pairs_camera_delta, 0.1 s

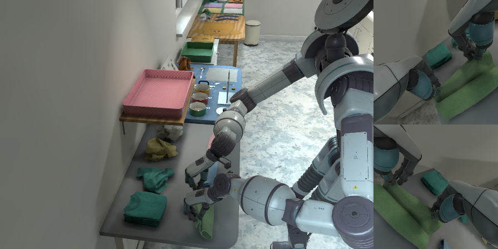R 45 288 1460, 0 83 56, -99 7 -11, 0, tips 21 47 155, 30 65 156, 5 62 155. L 41 378 1325, -1 84 55, 98 13 -17, 0, tips 21 -45 154, 30 -66 155, 5 -62 156. Base. Camera 1892, -1 -83 -56

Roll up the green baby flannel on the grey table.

R: position x=-7 y=-27 z=-14 rotation rx=+0.0 ry=+1.2 rz=+0.3 thumb thumb_x=+1 thumb_y=+16 thumb_z=-5 index index_x=-1 index_y=-10 index_z=-3 middle middle_x=+0 middle_y=-4 middle_z=-2 | L: position x=-11 y=-26 z=-13 rotation rx=+0.0 ry=+1.3 rz=+0.2 thumb thumb_x=+1 thumb_y=-12 thumb_z=-4 index index_x=+0 index_y=+7 index_z=-3 middle middle_x=+1 middle_y=+5 middle_z=-2 | base forward=+0 left=+0 turn_left=+0.0
